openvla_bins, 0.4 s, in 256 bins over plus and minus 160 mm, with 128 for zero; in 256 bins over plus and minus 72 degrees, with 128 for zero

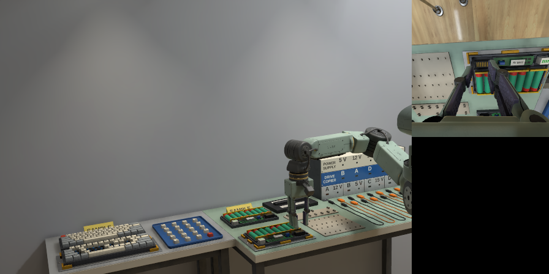R 319 286 1646, 6 98 18, -95 11 -28, 32. Camera 1453, -6 -98 -18

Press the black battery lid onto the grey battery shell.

132 109 194 131 167 135 68
